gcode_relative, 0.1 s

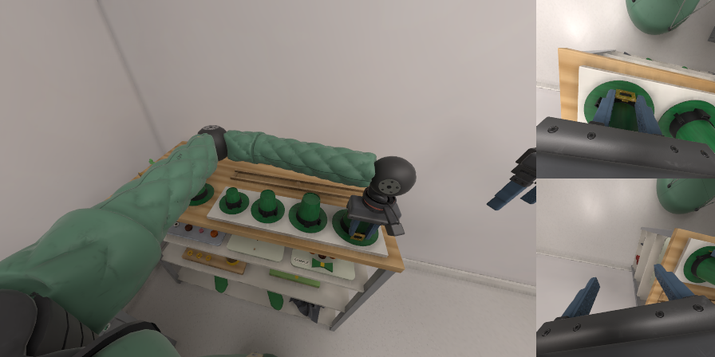R 551 -455 216, 0 0 -100, -42 91 0, 89. L 499 -168 61, -2 0 -100, 2 100 0, 33. Base. Head 14 39. Camera 143 15 517, 74 19 -64, 25 -97 -1

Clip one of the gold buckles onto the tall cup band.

T2 G91 G1 X-0.3 Y0.2 Z-0.3 A0.0 B0.0 C0.0 S29.6
